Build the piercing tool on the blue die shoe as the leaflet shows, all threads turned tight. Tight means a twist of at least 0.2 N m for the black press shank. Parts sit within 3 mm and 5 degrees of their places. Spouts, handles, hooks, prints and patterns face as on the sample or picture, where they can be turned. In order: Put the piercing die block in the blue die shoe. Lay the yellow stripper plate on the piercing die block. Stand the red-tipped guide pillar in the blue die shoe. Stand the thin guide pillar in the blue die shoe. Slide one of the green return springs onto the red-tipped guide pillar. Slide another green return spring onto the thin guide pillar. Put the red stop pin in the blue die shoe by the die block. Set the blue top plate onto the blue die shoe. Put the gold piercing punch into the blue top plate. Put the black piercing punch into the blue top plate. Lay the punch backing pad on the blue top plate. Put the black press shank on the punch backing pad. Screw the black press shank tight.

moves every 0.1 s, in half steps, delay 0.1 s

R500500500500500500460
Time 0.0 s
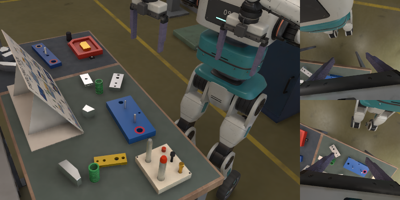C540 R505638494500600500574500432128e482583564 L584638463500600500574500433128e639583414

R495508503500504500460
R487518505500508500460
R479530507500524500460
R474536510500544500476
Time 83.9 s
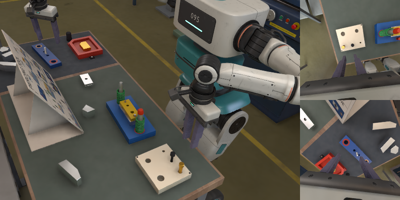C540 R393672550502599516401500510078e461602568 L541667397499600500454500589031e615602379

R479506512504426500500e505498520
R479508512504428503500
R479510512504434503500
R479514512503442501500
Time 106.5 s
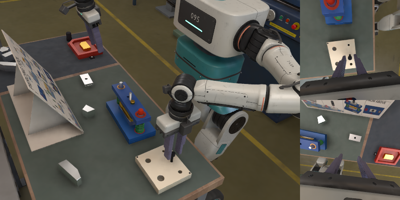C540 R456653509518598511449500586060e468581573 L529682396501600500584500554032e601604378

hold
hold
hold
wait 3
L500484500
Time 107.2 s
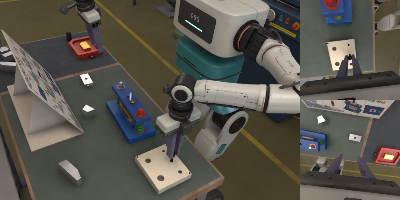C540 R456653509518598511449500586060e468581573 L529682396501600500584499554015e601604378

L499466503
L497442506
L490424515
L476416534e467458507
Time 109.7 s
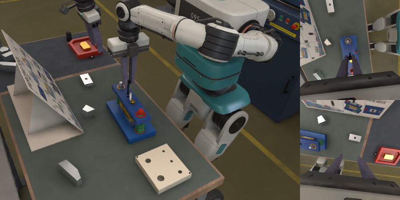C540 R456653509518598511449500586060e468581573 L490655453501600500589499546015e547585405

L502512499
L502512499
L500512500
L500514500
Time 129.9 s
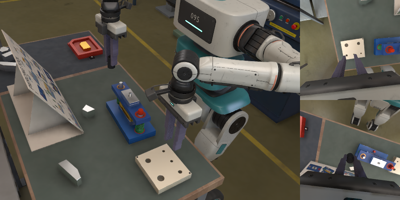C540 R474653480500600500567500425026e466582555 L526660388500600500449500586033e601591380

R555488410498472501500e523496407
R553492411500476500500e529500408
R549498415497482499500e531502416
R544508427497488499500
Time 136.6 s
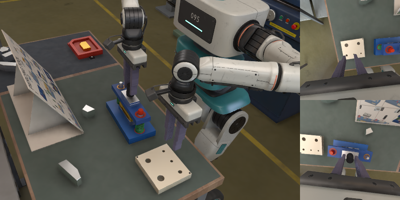C540 R492659448500600500436500577038e481574520 L526659388500600500449500586033e601591380

R500502500500388500500e484522504
R500500500500390500500
R500498500500390500500
R500500500500388500500
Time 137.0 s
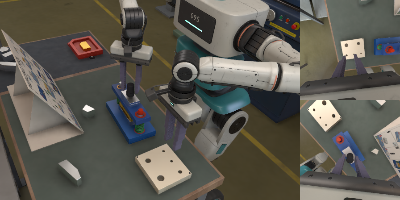C540 R492659448500600500401500515038e479578521 L526659388500600500449500586033e601591380

R500500500500388500500
R500500500500390500500e491518500
R500502500500390500500
R500500500500388500500
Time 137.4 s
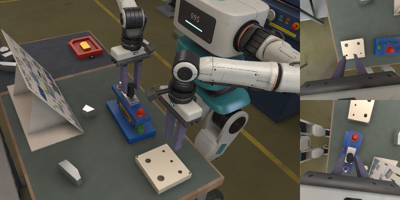C540 R492659448500600500423500436038e476583521 L526659388500600500449500586033e601591380

R500500500502388499500
R500500500500388500500
R500502500500388500500e496512500
R500500500500390500500
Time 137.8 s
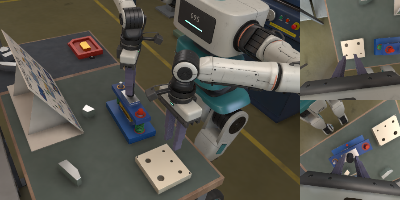C540 R492659448500600500507500400038e474588521 L526659388500600500449500586033e601591380

R500500500501390502500
R500500500500388500500
R500500500500392500500
R500500500500408500500
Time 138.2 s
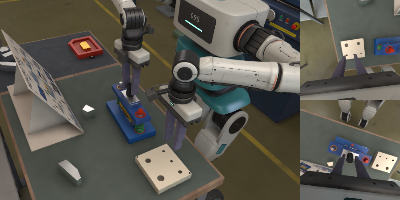C540 R492659448500600500579500438038e472592521 L526659388500600500449500586033e601591380

R500500500500428500462
R500500500500460500500
hold
R500500500501498502500
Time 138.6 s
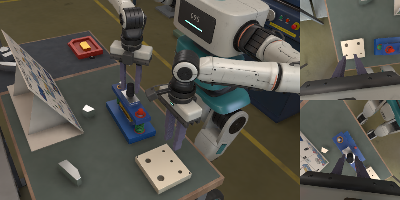C540 R492659448500600500597500477038e472594521 L526659388500600500449500586033e601591380

hold
hold
R500500500500506500500
R500500500500528500500
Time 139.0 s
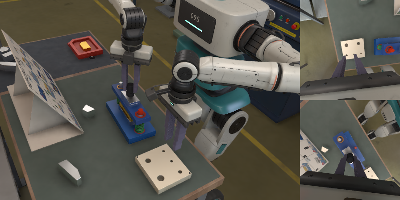C540 R492659448500600500597500477026e472593521 L526659388500600500449500586033e601591380

R500500500500554500500
R500500500500582500500e504484500
R500502500500600500500
R500502500500608500500
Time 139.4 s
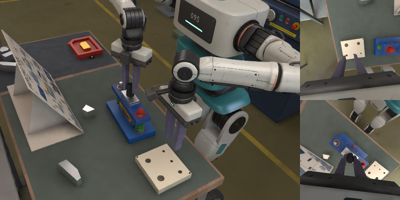C540 R492659448500600500582500443026e473592521 L526659388500600500449500586033e601591380

R500502500500610500500
R500500500500610500500e507480501
R500500500500608500500
R500500500500608500500
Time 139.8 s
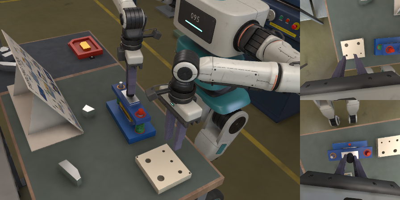C540 R492659448500600500504500400026e474587521 L526660388500600500449500586033e601591380

R500500500500610500500
R500500500500610500500e509478500
R500500500500610500500
R500500500500610500500
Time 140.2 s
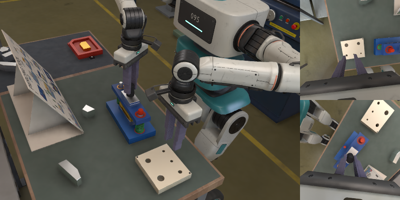C540 R492659448500600500437500422026e475584521 L526659388500600500449500586033e601591380

R500500500500610500500
R500500500500608500500e513474499
R500500500500608500500
R500500500500610500500
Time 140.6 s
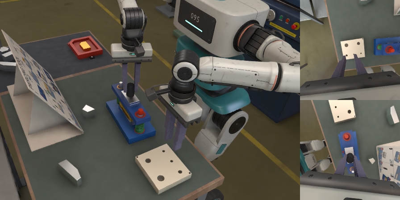C540 R492659448500600500400500504026e478578521 L526659388500600500449500586033e601591380

R500500500500610500500
R500500500500610500500
R500500500500610500500e521472497
R500502500500608500500
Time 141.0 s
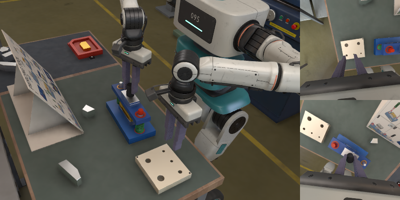C540 R492659448500600500428500569026e481574520 L526659388500600500449500586033e601591380

R500502500500608500500
R500502500500610500500
R500502500500610500500
R500502500500608500500e533470493
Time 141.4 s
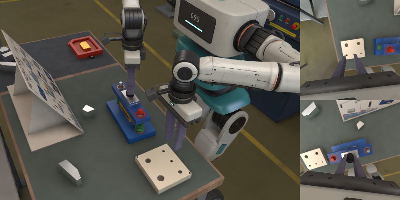C540 R492659448500600500512500599026e487567519 L526659388500600500449500586033e601591380

R500502500500608500500
R500502500500610500500
R500502500500606500500
R500502500500590500500
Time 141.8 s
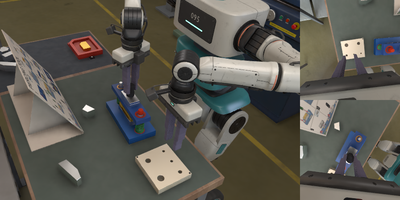C540 R492659448500600500581500559026e495562517 L526659388500600500449500586033e601591380

R500502500500570500500
R500500500500540500500
hold
hold
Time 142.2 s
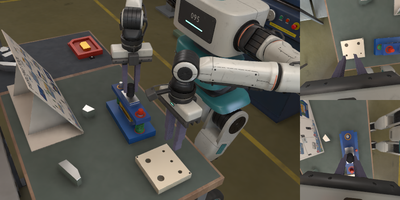C540 R492659448500600500598500519026e498560516 L526659388500600500449500586033e601591380

R500500500500500500512
hold
hold
hold
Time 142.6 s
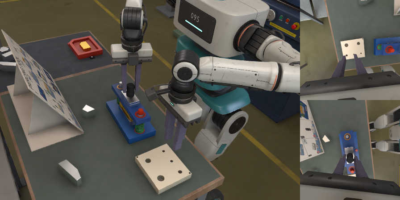C540 R492660448500600500598500519038e498560516 L526659388500600500449500586033e601591380

R500500500500494500500
R500500500500472500500
R500500500500446500500
R500500500500420500500
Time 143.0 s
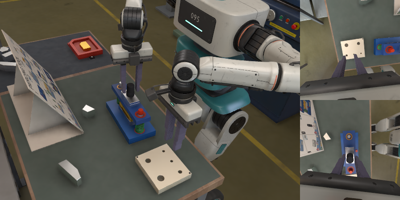C540 R492660448500600500592500540038e496561517 L526659388500600500449500586033e601591380

R498498501500400500500
R500500500500392500500
R500500500498392501500
R500500500498392501500
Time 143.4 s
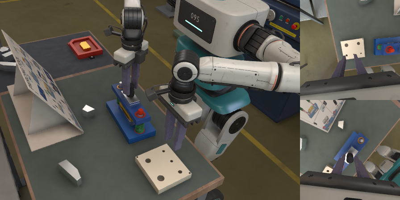C540 R492659448500600500547500588038e490565518 L526659388500600500449500586033e601591380

R500500500500392500500
R500500500500392500500
R500500500500392500500
R500500500500392500500
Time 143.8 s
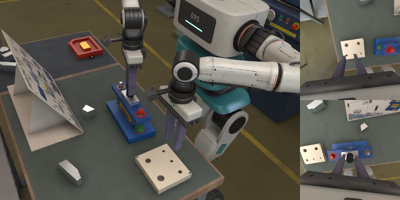C540 R492659448500600500467500594038e484570520 L526659388500600500449500586033e601591380

R500500500500392500500e485522502
R500500500500392500500
R502500499500390500500
R500502500500390500500
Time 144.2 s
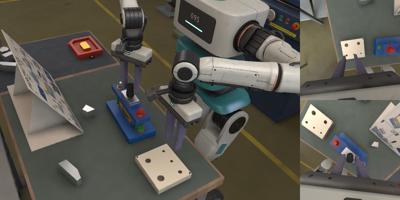C540 R492659448500600500405500531038e479577521 L526659388500600500449500586033e601591380

R500502500500392500500
R500500500500392500500
R500500500500392500500e491516500
R500500500500392500500
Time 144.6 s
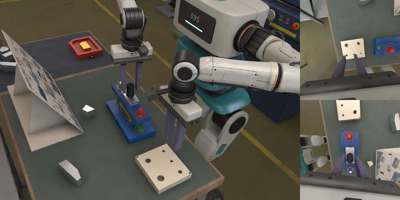C540 R492659448500600500408500461038e476582521 L526659388500600500449500586033e601591380

R500500500500392500500
R500500500500392500500
R500500500500390500500
R500500500500390500500
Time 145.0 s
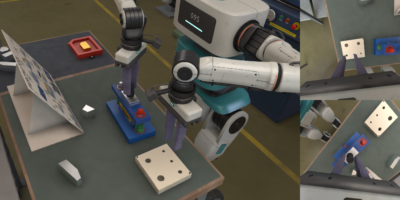C540 R492659448500600500476500403038e474587521 L526659388500600500449500586033e601591380

R500500500500392500500e496512497
R500500500500392500500
R500500500500392500500
R500502500500392500500
